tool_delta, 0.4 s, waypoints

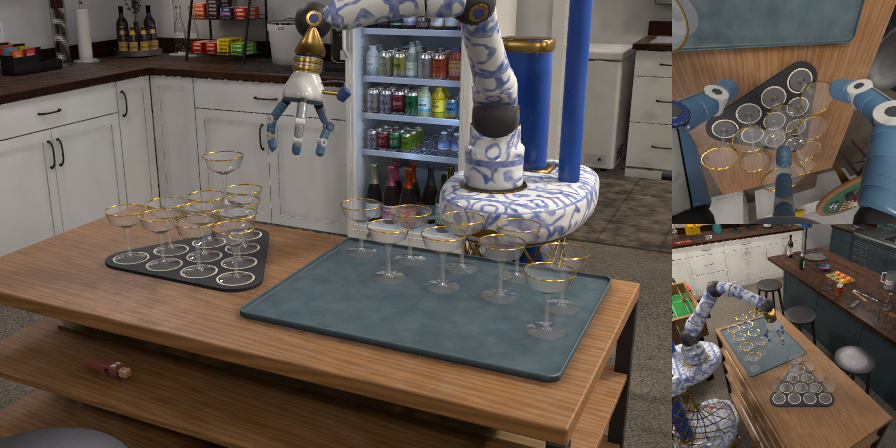R -85 368 1639, -15 97 -21, -83 -24 -51, 92, tips 0 -54 146, 47 27 146, -47 27 146. Base. Camera 633, -1 31 95, 100 2 0

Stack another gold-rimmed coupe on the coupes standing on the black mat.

R628419498504499482501t500500500i500500500m500500500 B500500500
